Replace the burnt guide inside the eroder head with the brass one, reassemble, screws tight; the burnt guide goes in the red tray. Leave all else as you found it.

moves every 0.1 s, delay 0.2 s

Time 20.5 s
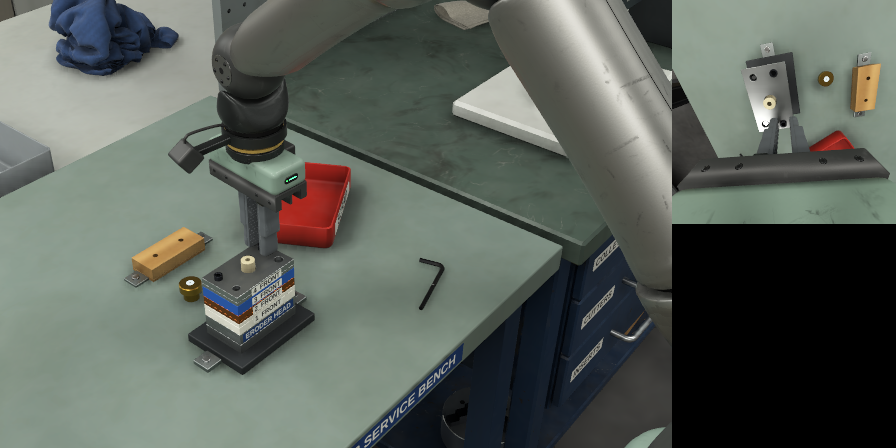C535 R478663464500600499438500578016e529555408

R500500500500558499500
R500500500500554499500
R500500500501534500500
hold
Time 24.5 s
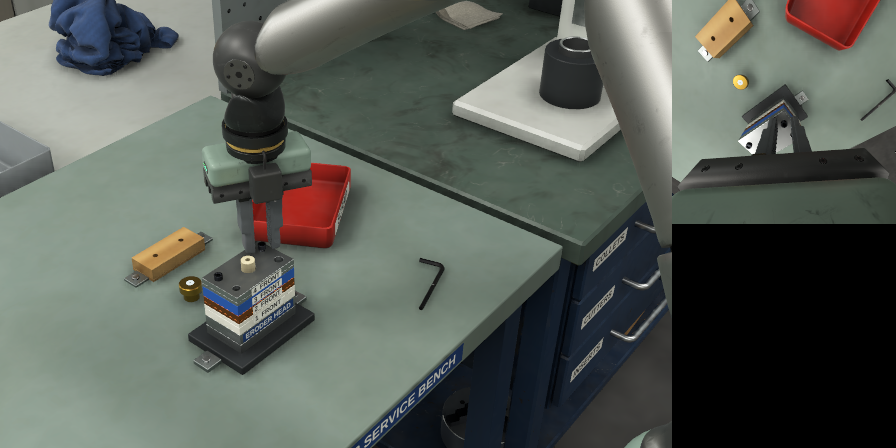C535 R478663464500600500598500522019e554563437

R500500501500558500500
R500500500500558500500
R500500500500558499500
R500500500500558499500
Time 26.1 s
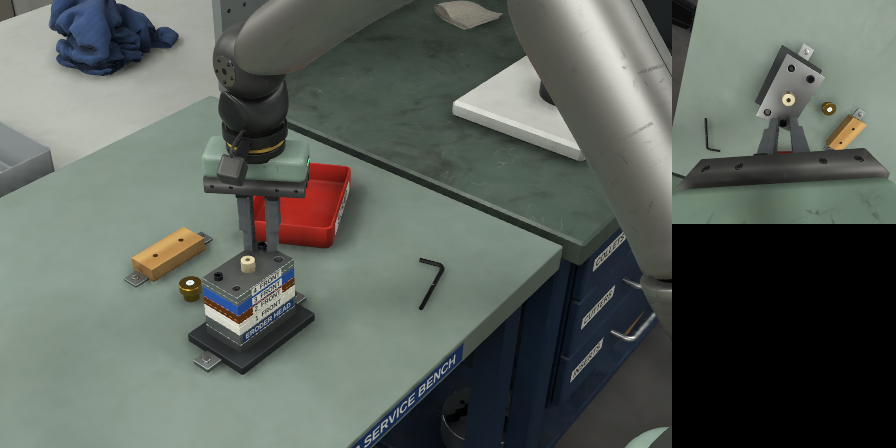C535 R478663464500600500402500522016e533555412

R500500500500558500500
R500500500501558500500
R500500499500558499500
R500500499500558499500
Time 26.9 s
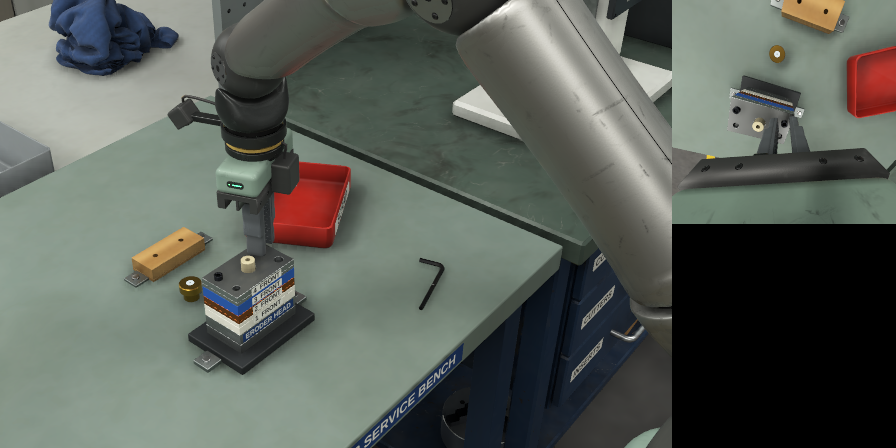C535 R478663464500600499541501591016e522557401

hold
R501501500501475500484
R501501500501450500500
R501500500500442500500
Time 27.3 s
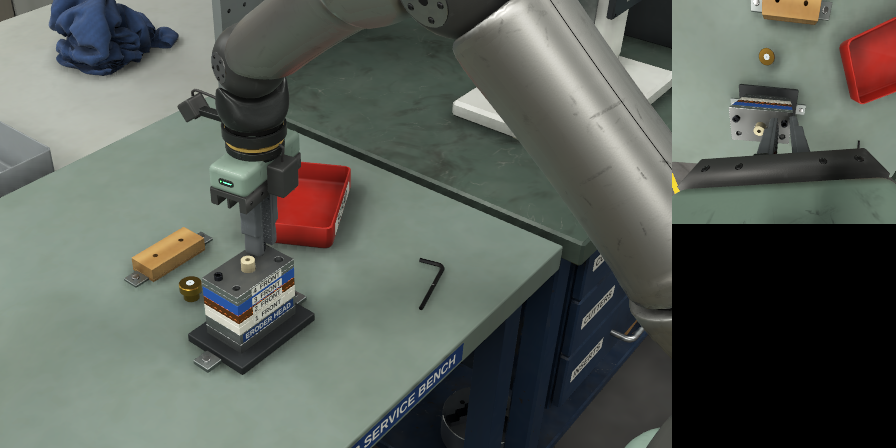C535 R478663464500600499550500587016e522557401

R501500500499442500500
R501500500499442500500
R500500500500442500500
R500500500500442500500
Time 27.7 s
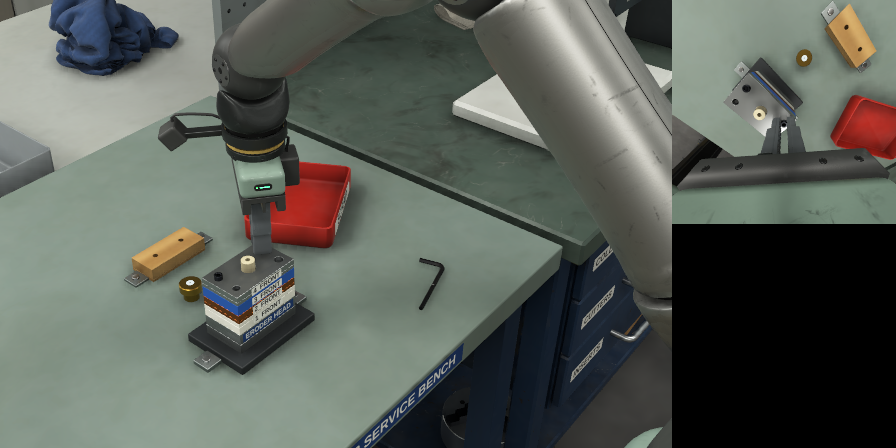C535 R478663464500600500471500596009e527555405

R500500500500442500500
R500500501500441500500
R500500501500441500500
R500500501500442500500
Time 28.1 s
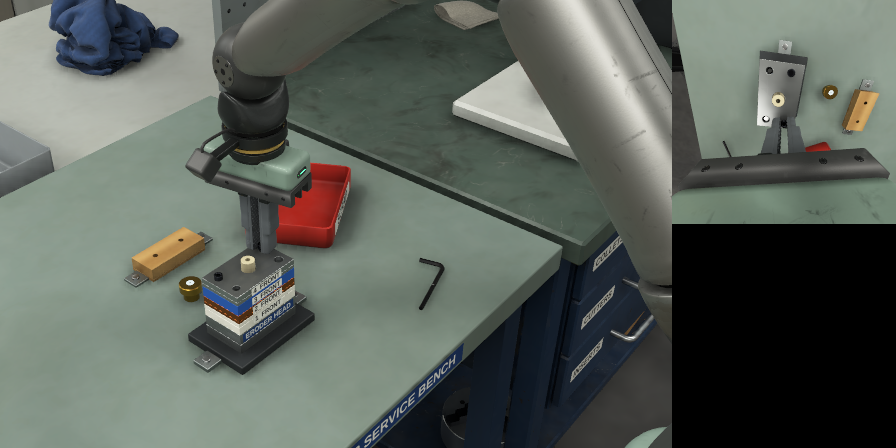C535 R479663464500600500407500537009e532554411

R500500501500442500500e514501515
R500500501500442500500
R500500501500442500500
R500500500500442500500
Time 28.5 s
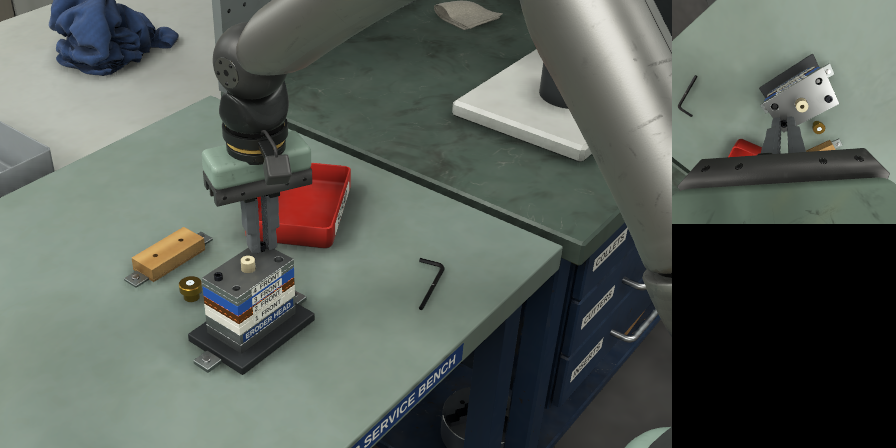C535 R479663464500600500413500450009e537554416

R500500500500441500500
R500500500500441500500
R500500500500442500500
R500500500500442500500
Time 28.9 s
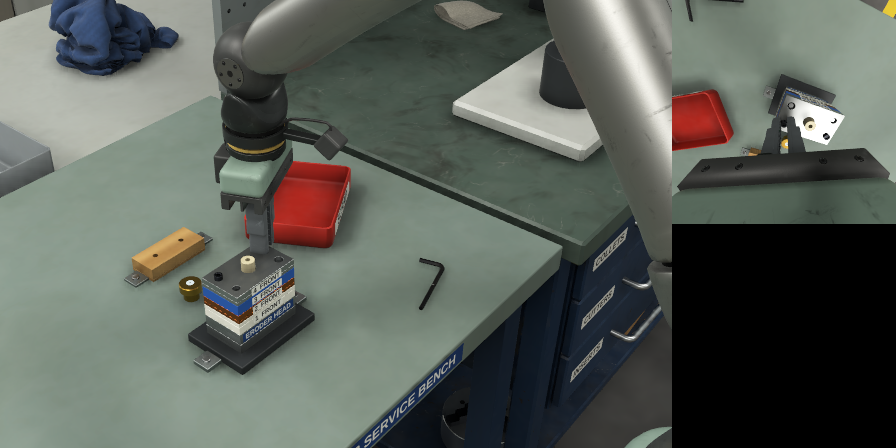C535 R479663464500600500485500401009e542556422

R500500500500442500500
R500500500500442500500
R500500500500442500500e514509517
R500500500500442500500
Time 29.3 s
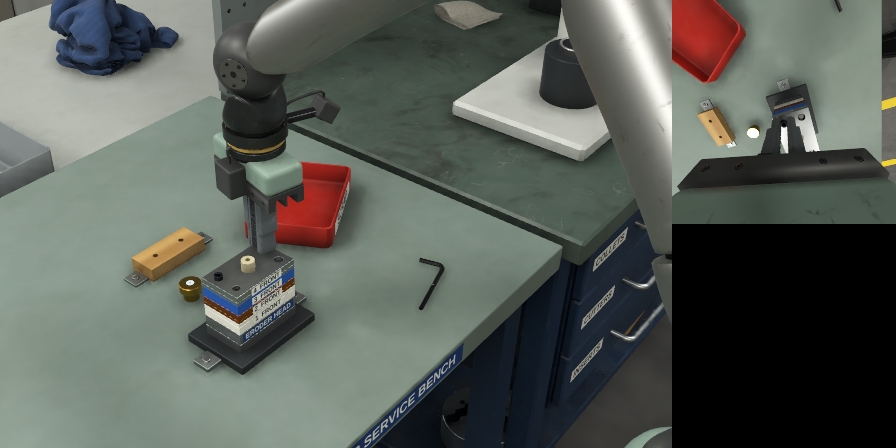C535 R479663464500600500568500426009e547558428

R500500500499442500500
R500500500499441500500
R500500500500445500500
R500500500500467500500
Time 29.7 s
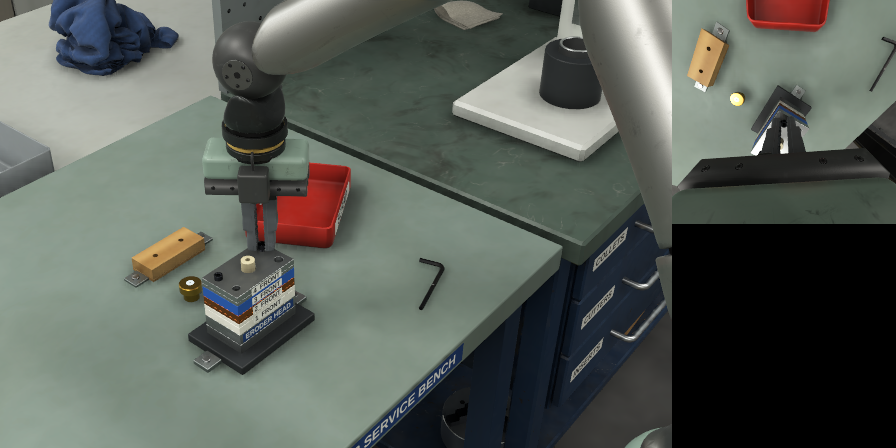C535 R479663464500600500600500507009e553562435

R500500500500493500510
R500500500500523500507
R500500499500547500500
R500500499500557500500
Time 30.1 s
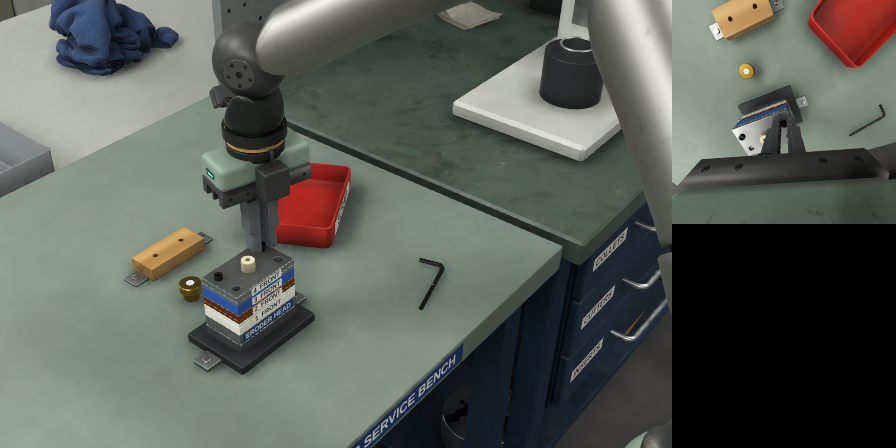C535 R479663464500600500584500554018e556564439

R500500500500559500500
R500500500500559500500
R500500500500558500500
R500500500500558500500
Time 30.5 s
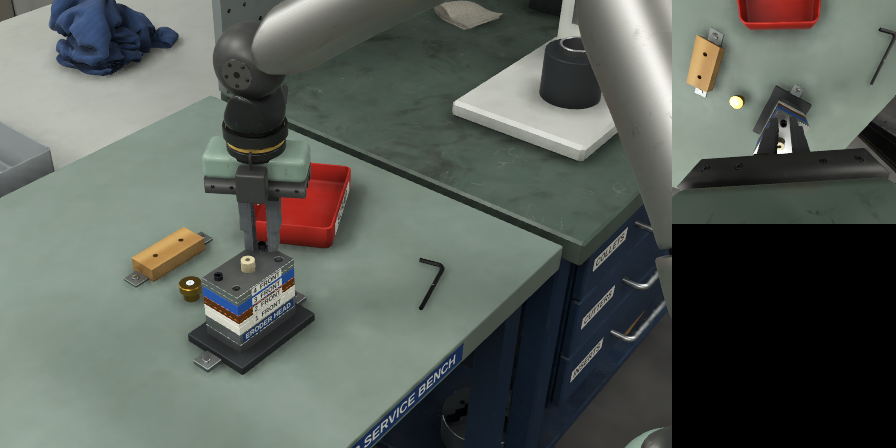C535 R479663464500600500597500477016e551560432

R500500500500558500500e490494488
R500500500500558500500
R500500500500558500500
R500500499500558499500
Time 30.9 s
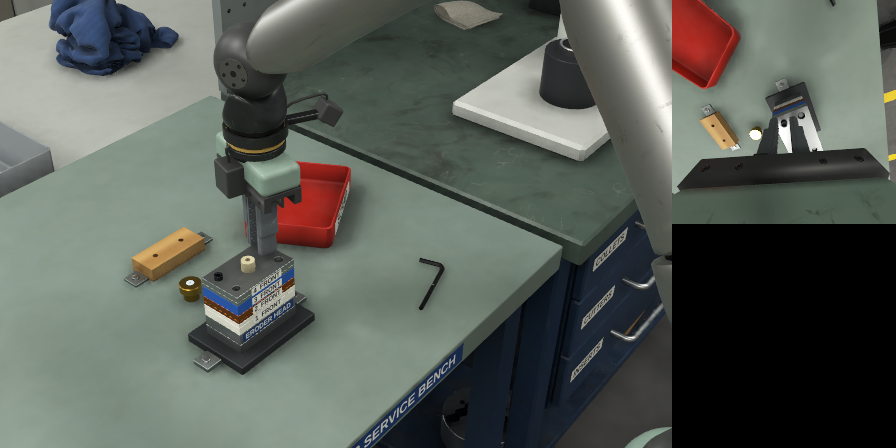C535 R479663464500600500543500410016e546557426

R500500500500558499500
R500500501500558500500
R500500500500559500500
R500500500500559500500
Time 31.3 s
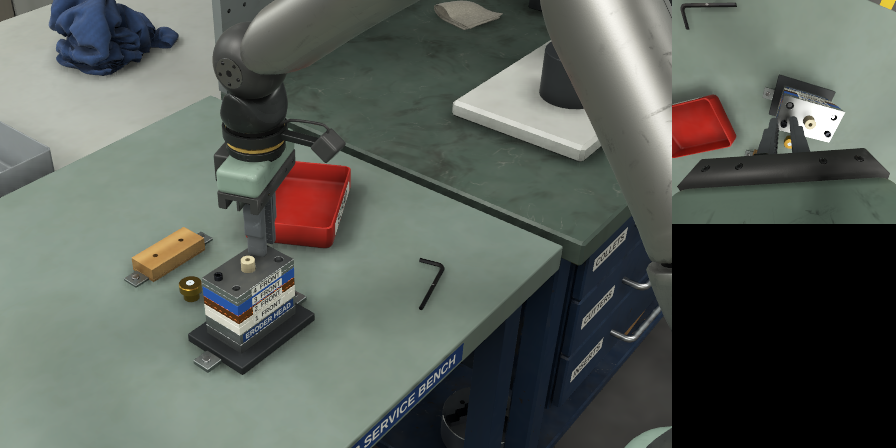C535 R479663464500600500457500410016e540555420

R499500500500558500500
R500500500500558500500
R500500500500558500500e491500489
R500500500500558500500
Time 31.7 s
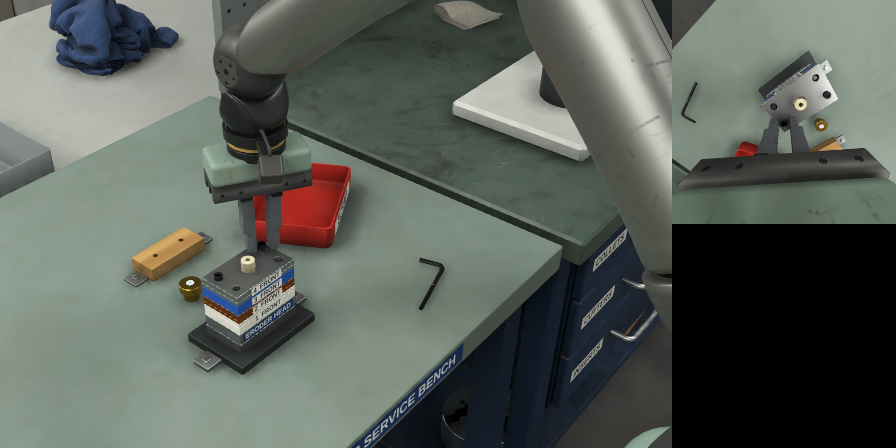C535 R479663464500600500402500478016e535554414

R500500500500558500500
R500500499500558500500
R500500500500558499500
R500500500500558499500
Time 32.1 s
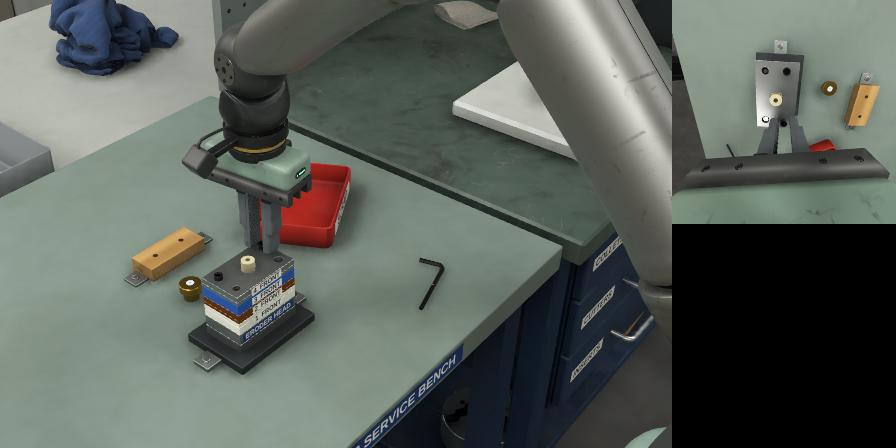C535 R479663464500600500422500562016e530555409

R500500500500559500500
R500500500500559500500
R500500500501554500500e490503490
R500500500501533500500
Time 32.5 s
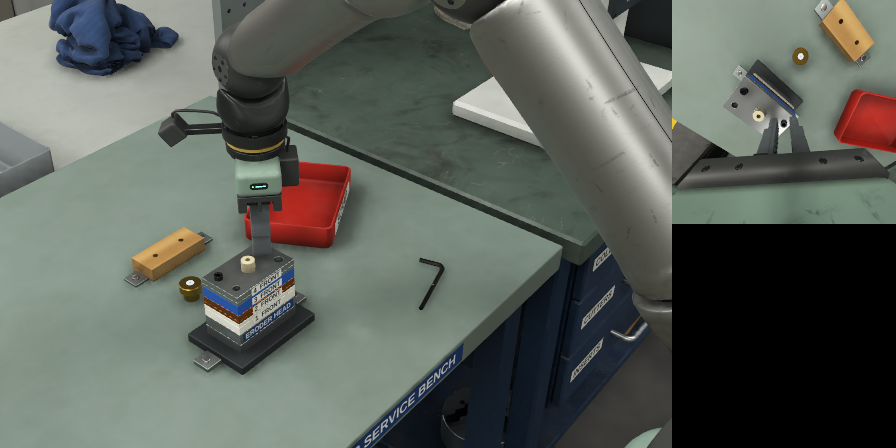C535 R479663464500600500501500600016e525556404

R501500500500511500500
hold
hold
R500500500500475500484
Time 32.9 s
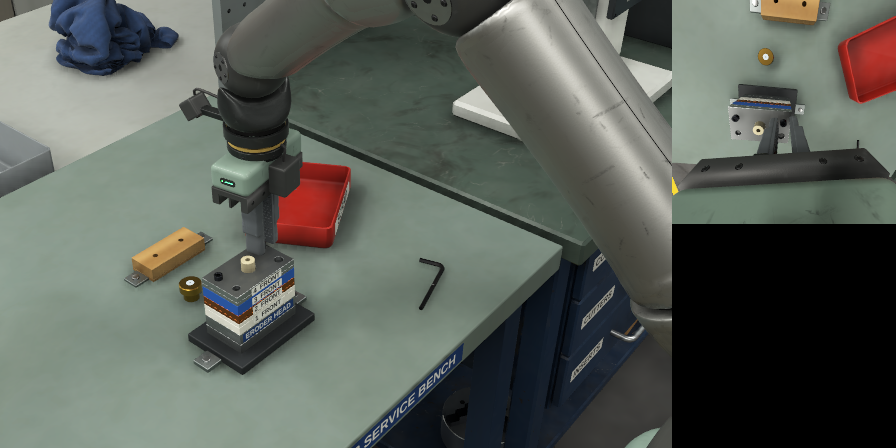C535 R479663464500600500550500586016e522556401

R499500500500450500500
R500500501500442500500
R500500500500442500500
R500499500500442500500
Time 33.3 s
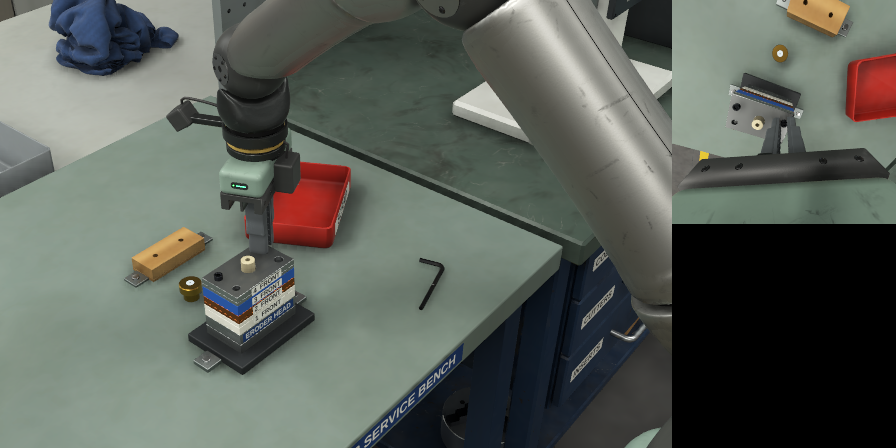C535 R479663464500600500515500599009e524556403

R500499500500441500500
R500498500500441500500
R500498500500442500500
R500497500500442500500
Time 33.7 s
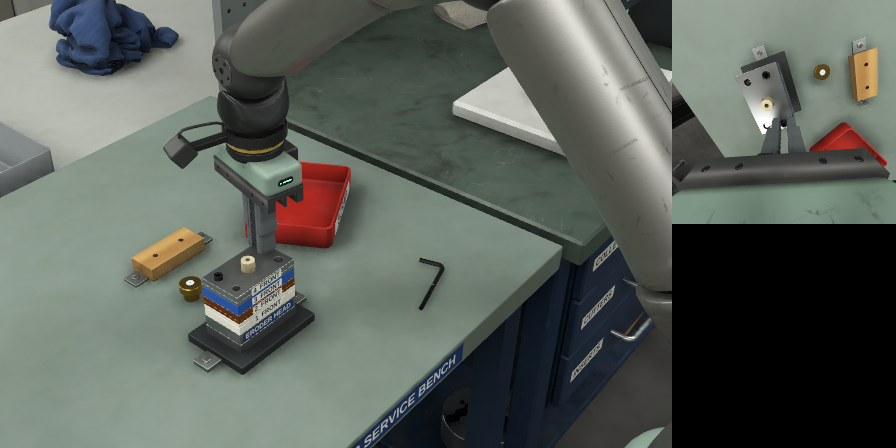C535 R479663464500600500432500573009e529555408

R500497500499441500500
R500497500499442500500
R500497500500442500500
R500498500500441500500e514501514
